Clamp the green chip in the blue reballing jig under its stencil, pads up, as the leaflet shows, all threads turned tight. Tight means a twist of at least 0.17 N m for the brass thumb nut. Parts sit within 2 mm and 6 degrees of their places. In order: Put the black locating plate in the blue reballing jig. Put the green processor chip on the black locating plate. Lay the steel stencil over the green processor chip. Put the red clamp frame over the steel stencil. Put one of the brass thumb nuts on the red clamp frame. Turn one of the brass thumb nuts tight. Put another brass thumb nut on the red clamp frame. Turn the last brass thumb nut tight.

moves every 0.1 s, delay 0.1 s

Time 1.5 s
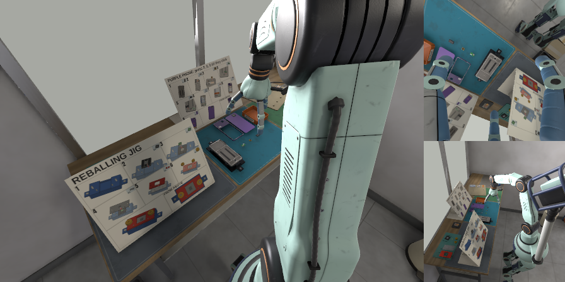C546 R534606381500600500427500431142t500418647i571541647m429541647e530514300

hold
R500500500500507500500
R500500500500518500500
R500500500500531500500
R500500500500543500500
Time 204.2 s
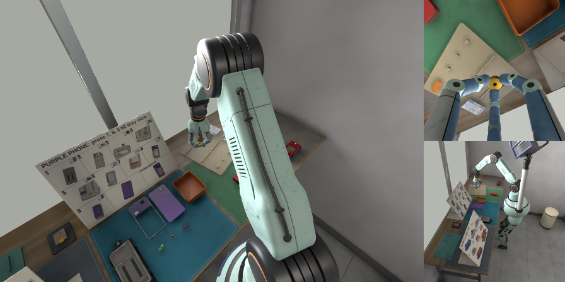C546 R486658397500600500408499538018t500483646i516509647m486509646e507540333

Rt501511495i484490491m512494494 B500488500
B500493500
hold
hold
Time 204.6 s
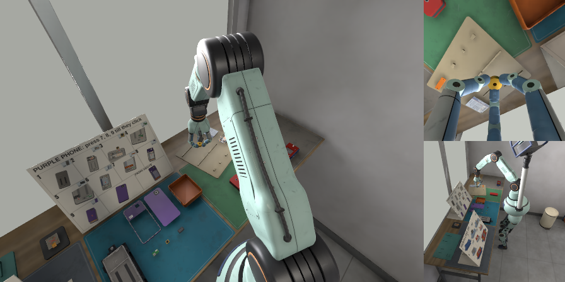C546 R486658397500600500408499538018t500483646i515509647m486508646e508540334

R506500500500498500500
R515501502500496500500
R529502505500493500500
R539502507500490500500
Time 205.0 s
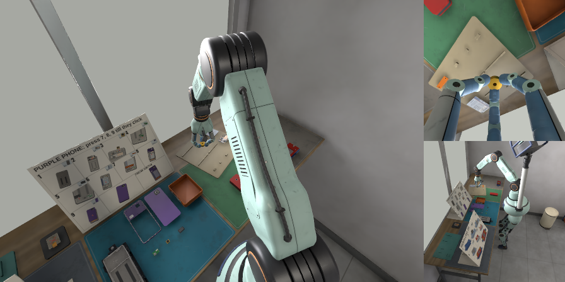C546 R491659398500600500406499534018t500483646i515509647m486508646e509539335

R547503507500487499500
R551503508499486499500
R553504508499486499500
R554504508500486499500
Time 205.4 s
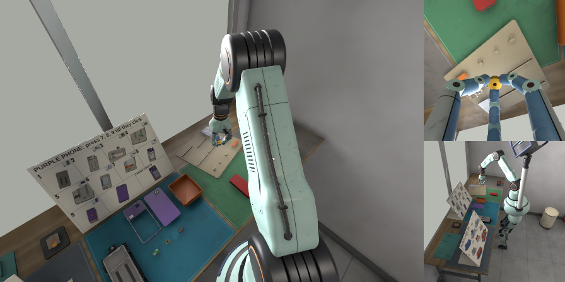C546 R512660401500600499401500515018t500483646i515509647m486508646e518539338

R553503508500486499500
R553503508500486499500
R554503508500485499500
R553503508499485499500
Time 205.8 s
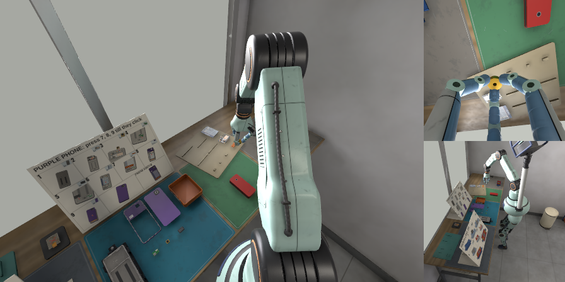C546 R535661405501600500400501494018t500483646i515509647m486508646e530541341

R552504508499486499500
R552505508500485500500
R552506509500485500500
R554508509500484499500
